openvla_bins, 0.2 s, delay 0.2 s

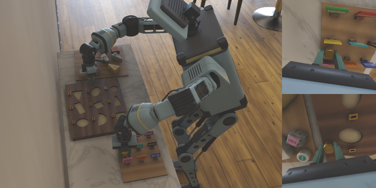R -291 -84 2131, -1 73 69, 30 66 -69, 31. L -76 289 1742, 0 73 69, 100 -6 6, 31. Base. Camera 1441, 1 -73 -68

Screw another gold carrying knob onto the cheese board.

128 128 128 128 128 128 48 109 97 137 127 120 121 0 128 128 128
